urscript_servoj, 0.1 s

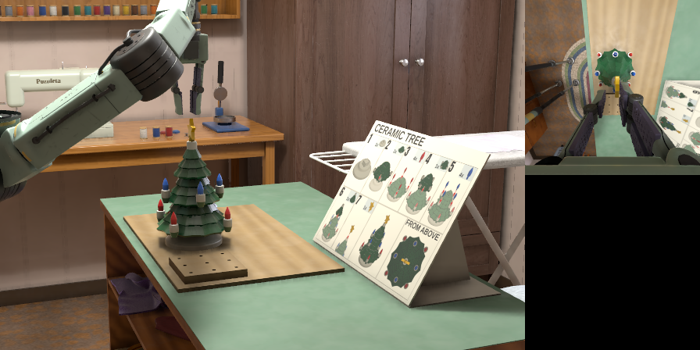R joints 41 121 -66 93 -56 108 -21, 649 113 311, 0 0 -100, 100 -10 0, 22. Torso joints 588. Base. Camera 61 -1482 535, 42 88 -22, 90 -43 0
servoj([0.7228, 2.1095, -1.1578, 1.6211, -0.9812, 1.8918, -0.3589])
rq_move(208)
set_torso([0.588])
set_base([0.000, 0.000, 0.0000])

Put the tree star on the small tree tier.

servoj([0.8126, 2.1134, -1.0716, 1.7443, -0.9176, 1.8885, -0.2894])
rq_move(123)
